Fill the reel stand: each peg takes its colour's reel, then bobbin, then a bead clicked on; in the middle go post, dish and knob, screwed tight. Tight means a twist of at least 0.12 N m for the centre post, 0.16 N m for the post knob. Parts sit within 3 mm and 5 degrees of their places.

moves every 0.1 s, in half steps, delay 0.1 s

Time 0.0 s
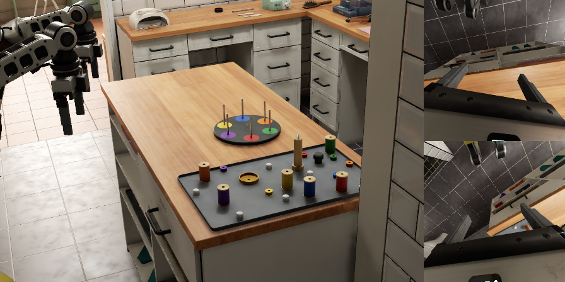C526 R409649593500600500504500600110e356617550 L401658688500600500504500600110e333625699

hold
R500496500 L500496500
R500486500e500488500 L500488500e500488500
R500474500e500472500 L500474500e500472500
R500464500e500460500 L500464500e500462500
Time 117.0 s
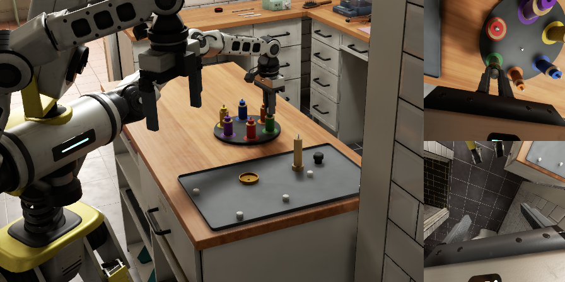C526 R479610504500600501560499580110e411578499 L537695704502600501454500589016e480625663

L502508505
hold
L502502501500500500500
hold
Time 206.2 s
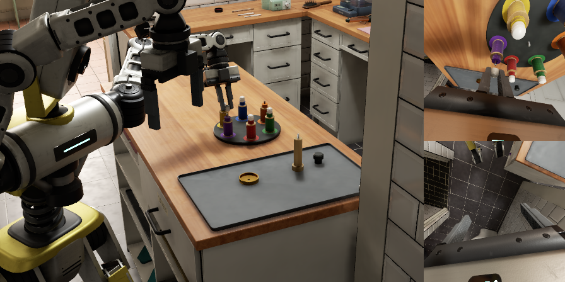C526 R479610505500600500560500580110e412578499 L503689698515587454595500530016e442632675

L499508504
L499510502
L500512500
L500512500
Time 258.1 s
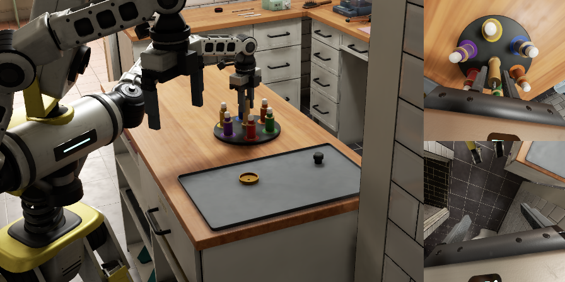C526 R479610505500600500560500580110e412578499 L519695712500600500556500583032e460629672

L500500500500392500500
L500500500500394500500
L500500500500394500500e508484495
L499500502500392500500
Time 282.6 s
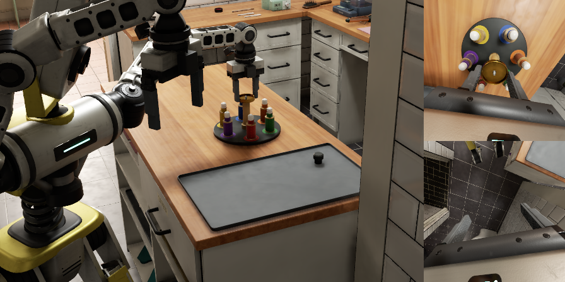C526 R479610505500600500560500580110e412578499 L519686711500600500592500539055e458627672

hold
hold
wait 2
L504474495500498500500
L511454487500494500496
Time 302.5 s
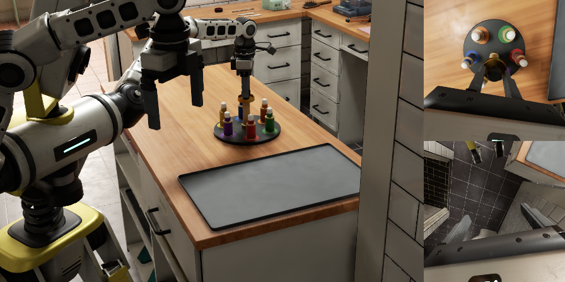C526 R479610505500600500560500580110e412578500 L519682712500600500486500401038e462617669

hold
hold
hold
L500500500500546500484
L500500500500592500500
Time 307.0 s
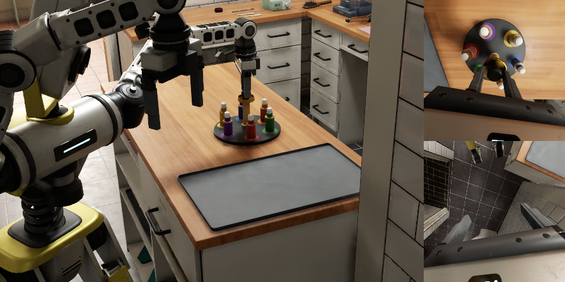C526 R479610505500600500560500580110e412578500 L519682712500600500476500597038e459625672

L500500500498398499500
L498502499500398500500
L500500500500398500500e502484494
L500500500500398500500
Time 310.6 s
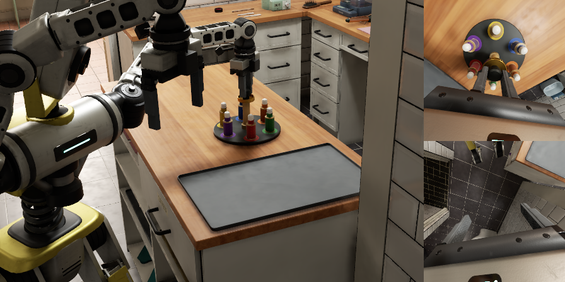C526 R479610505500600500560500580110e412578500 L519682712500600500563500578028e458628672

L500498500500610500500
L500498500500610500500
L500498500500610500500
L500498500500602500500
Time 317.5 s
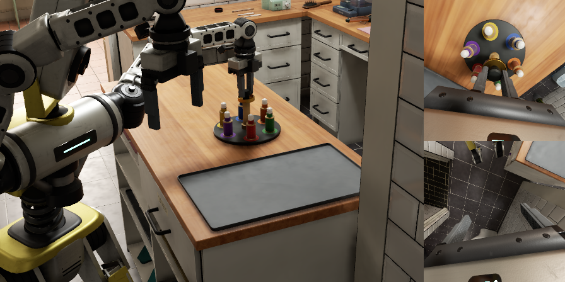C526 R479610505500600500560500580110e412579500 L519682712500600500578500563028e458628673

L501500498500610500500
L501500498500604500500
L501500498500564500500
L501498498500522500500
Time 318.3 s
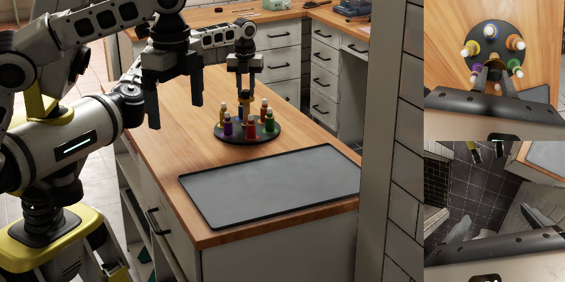C526 R479610505500600500560500580110e412579500 L519682712500600500597500477028e458630673

L497500501500390500500
L497502501500390500500
L500500500500390500500
L500500500500390500500
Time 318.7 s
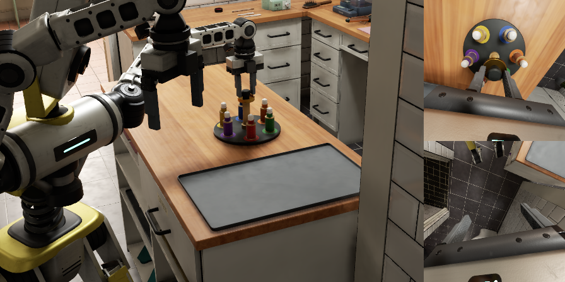C526 R479610505500600500560500580110e412578499 L519682712500600500586500550038e458629673

L500500500500390500500e503486497
L500500500500390500500
L499498502500390500500
L500500500500390500500
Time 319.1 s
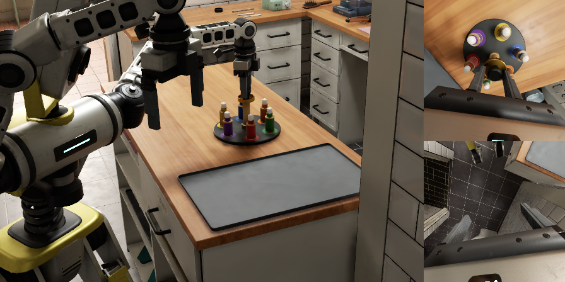C526 R479610505500600500560500580110e412579500 L519682712500600500520500598038e458626672

L500500500498390499500
L500500500498390499500
L500500500500390500500
L500500500500390500500
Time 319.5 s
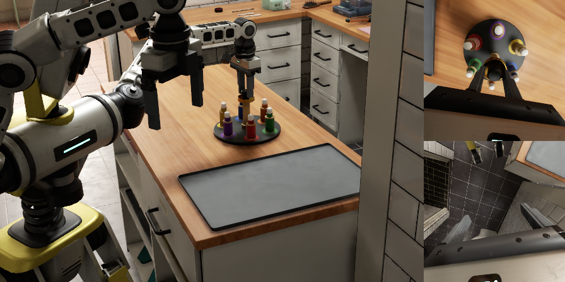C526 R479610505500600500560500580110e412579500 L519682712500600500441500581038e459625672

L500500500500390500500e504486495
L500500500500390500500
L500500500500390500500
L500500500500390500500
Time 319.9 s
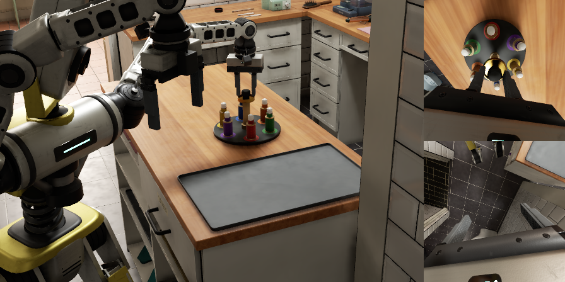C526 R479610505500600500560500580110e412579500 L519682712500600500400500510038e459623671

L500500500500390500500
L500500500500392500500
L500500500500392500500e505486493
L500500500501398498500
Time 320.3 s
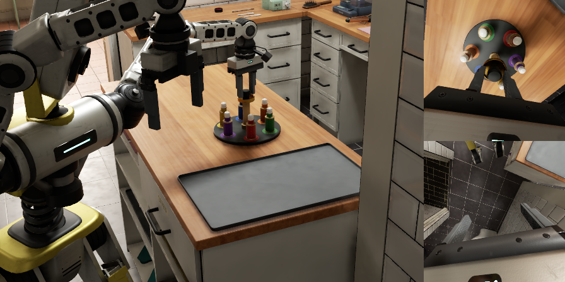C526 R479610505500600500560500580110e412579500 L519682712500600500426500433038e460621670

L500498500501436498500
L500500500500478500500
hold
hold
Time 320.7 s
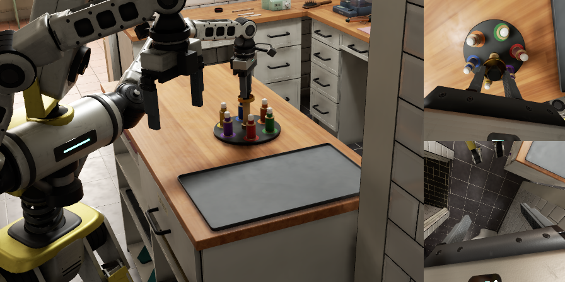C526 R479610505500600500560500580110e412579500 L519682712500600500467500406038e461619669

L500500500500540500484
L500500500500578500500
L500500500500590500500
L500500500500592500500
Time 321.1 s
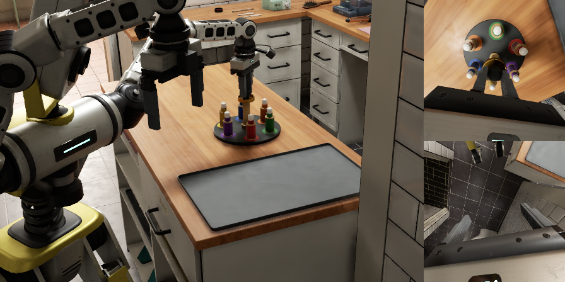C526 R479610505500600500560500580110e412579500 L519682712500600500441500419028e460620670

L500500500500592500491
L500500500500592500500
L500500500500592500500e501504503
L500500500500592500500
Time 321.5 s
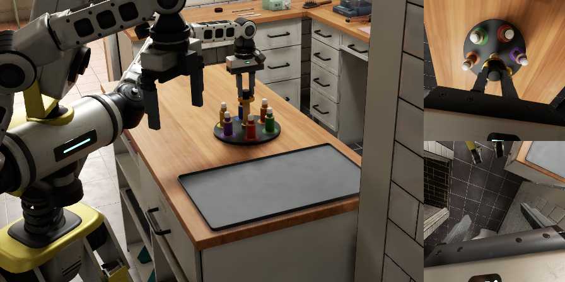C526 R479610505500600500560500580110e412579500 L519682712500600500403500476028e459622671

L500500500500592500500
L500500500500586500500
L500500500500554500500
hold
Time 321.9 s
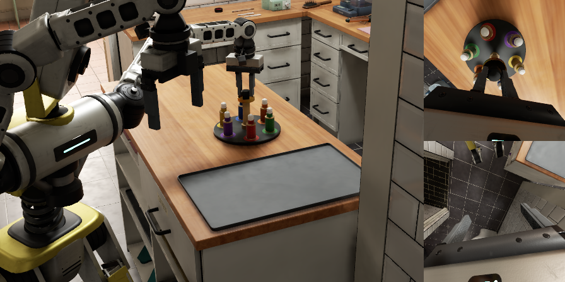C526 R479610505500600500560500580110e412579500 L519682712501600500410501543028e459624672

hold
hold
L502500501500522500500
L502500501500546500500
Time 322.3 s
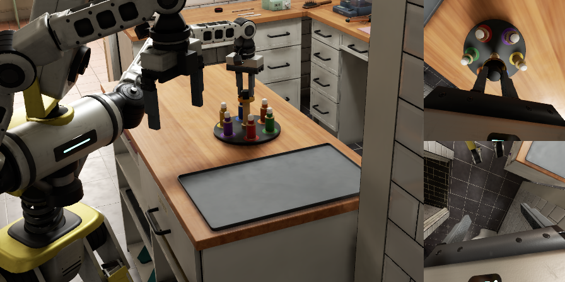C526 R479610505500600500560500580110e412579500 L519682712501600500414501550028e459624672

L500500500500554500500
L500500500502554501500
L500500500502552501500
L502500501500552500500
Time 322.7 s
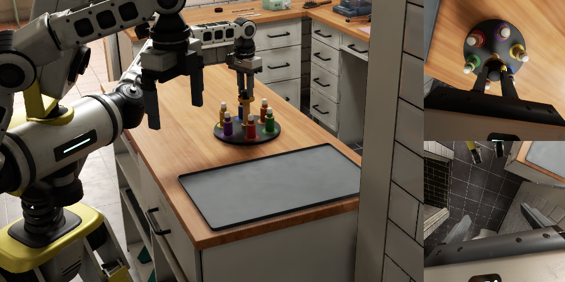C526 R479610505500600500560500580110e412579500 L519682712500600500438500579028e458625672

L502500501500554500500
L502500501502554501500
L502500501502552501500
L502500501500552500500
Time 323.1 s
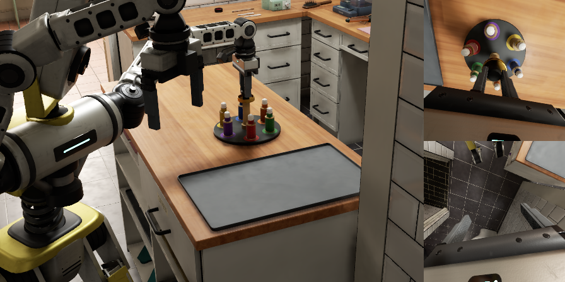C526 R479610505500600500560500580110e412579500 L519682712500600500479500598028e459627672

L502500501500554500500
L500500500502554501500
L500500500502552501500
L502500501500552500500e501498498
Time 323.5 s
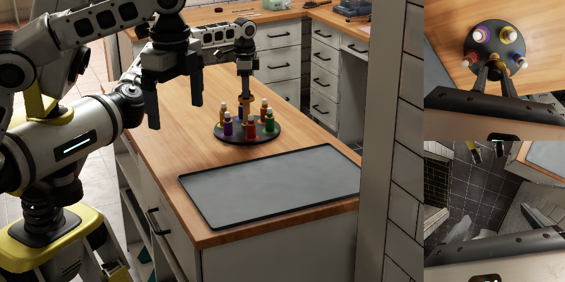C526 R479610505500600500560500580110e412579500 L519682712500600500514500599028e458627672

L502500501501554498500
L503500499501552498500
L503500499500540500500
L500500500500494500500
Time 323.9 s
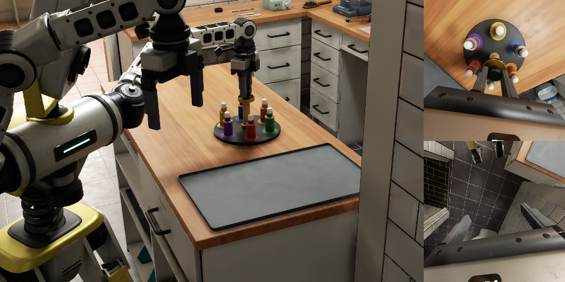C526 R479610505500600500560500580110e412578500 L519682712500600499551500586028e458628672

hold
hold
hold
hold
L500500500500518500500
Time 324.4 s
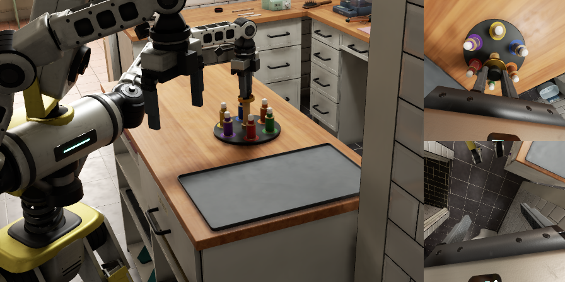C526 R479610505500600500560500580110e412578500 L519682712500600499549500587028e459628672

L500500500500536500500
L500500500500542500500
L500500500500542500500
L500500500500532500500
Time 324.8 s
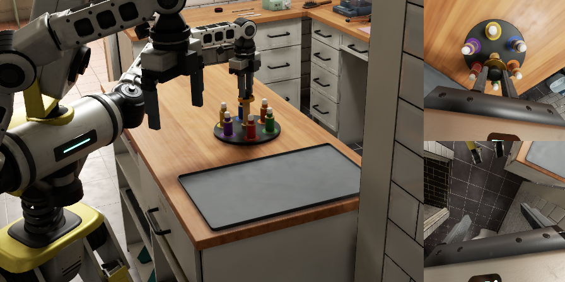C526 R479610505500600500560500580110e412578500 L519682712500600500565500576028e458628673

L500500500500522500500
hold
L500500500500506500500
hold
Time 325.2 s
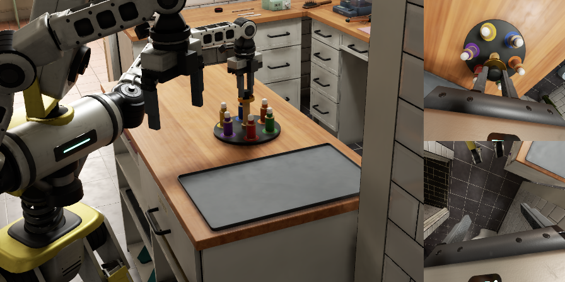C526 R479610505500600500560500580110e412578500 L519682712500600500577500564028e458628673

hold
L500500500500502500511
hold
L500500500501502498500
hold
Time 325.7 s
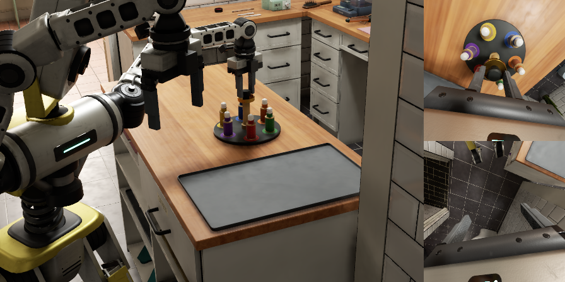C526 R479610505500600500560500580110e412578500 L519682712500600500577500564039e458628673

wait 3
L500500500
hold
hold
L500466500
L500432496
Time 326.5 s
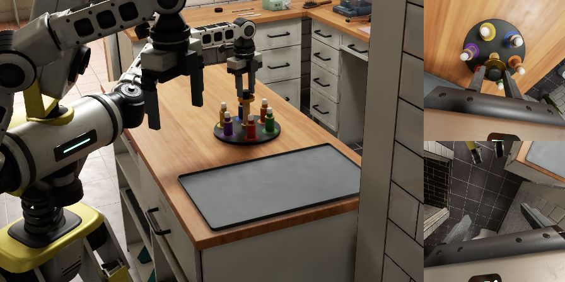C526 R479610505500600500560500580110e412578500 L519682712501600500577500563039e458628673

L495422473
L494430447
L492456420
L489486400e446478501
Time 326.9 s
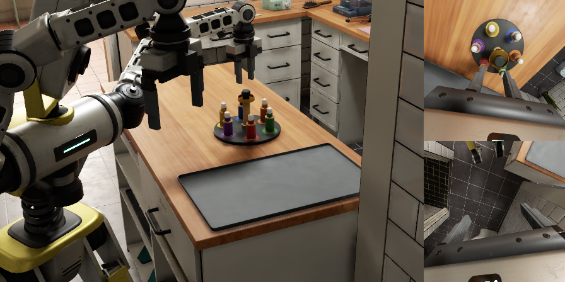C526 R479610505500600500560500580110e412578500 L518667706501600500577499563039e455622672

L488500391
L487502388
L488502389
L489502393
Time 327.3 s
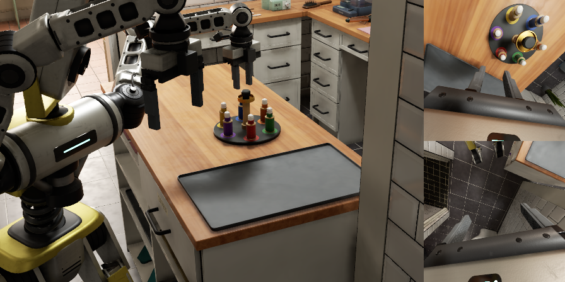C526 R479610505500600500560500580110e412579500 L515665683501600501577499563039e444619672

L491502411
L493500433
L496500464
hold
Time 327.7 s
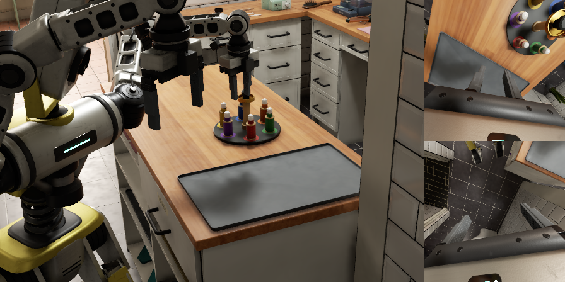C526 R479610505500600500560500580110e412579500 L513665663501600501577499563039e441617672

hold
hold
hold
hold
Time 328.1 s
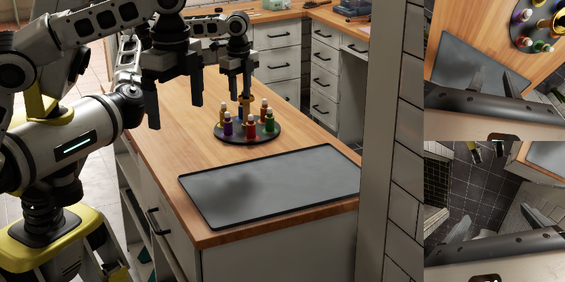C526 R479610505500600500560500580110e412579500 L513665662501600500577500563039e441617672

hold
hold
hold
hold
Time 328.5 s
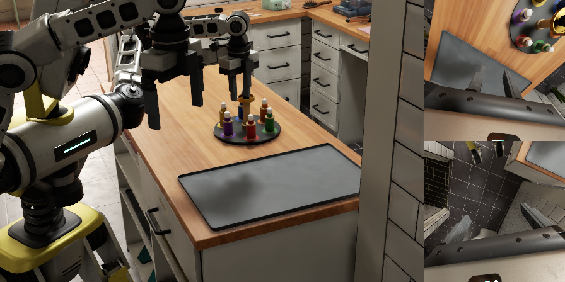C526 R479610505500600500560500580110e412579500 L513665662501600500577500563039e442617672

hold
hold
hold
hold
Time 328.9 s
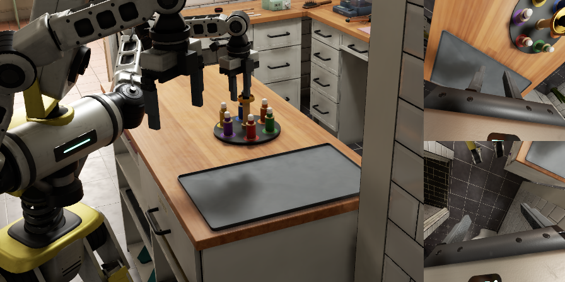C526 R479610505500600500560500580110e412579500 L513665662501600500577500563039e442617672

done
